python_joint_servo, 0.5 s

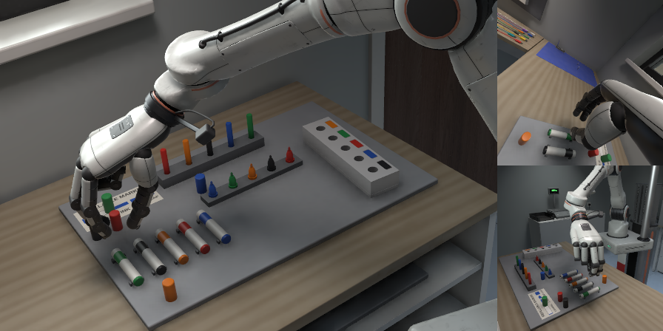R joints -39 28 90 -114 -48 107, 500 536 127, 2 14 -99, 2 99 14, 25, tips 22 43 176, 34 90 178, 9 89 178, -14 57 94, -30 56 85. Torso joints 510. Base. Camera -476 557 858, 80 -20 -56, -30 -95 -9
arm.servo_j([-0.681, 0.497, 1.577, -1.986, -0.838, 1.861])
arm.gripper.move(0.025)
arm.move_thumb(0.022, 0.043, 0.176)
arm.move_index(0.034, 0.090, 0.178)
arm.move_middle(0.009, 0.089, 0.178)
arm.move_ring(-0.014, 0.057, 0.094)
arm.move_little(-0.030, 0.056, 0.085)
torso.move(0.510)
base.move(0.000, 0.000, 0.000)

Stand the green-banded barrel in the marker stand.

arm.servo_j([-0.671, 0.754, 1.255, -2.067, -1.144, 1.923])
arm.move_little(-0.030, 0.055, 0.085)
